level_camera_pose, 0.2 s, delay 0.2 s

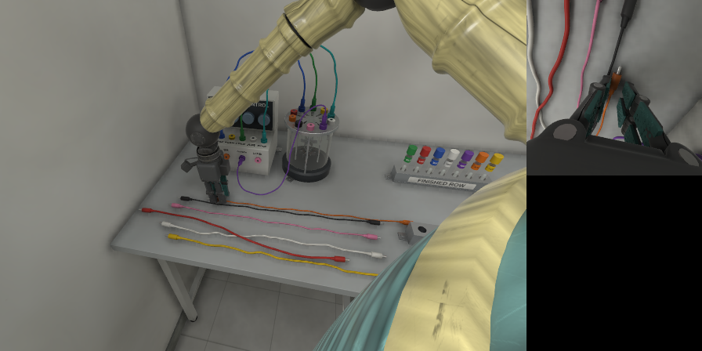R -144 574 570, 6 100 -1, 17 0 99, 22. Base. Camera 602, -1 66 75, 100 1 0
R464644393506600499517500599022 B500500500

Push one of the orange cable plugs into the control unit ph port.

R464646395506600499517500599022
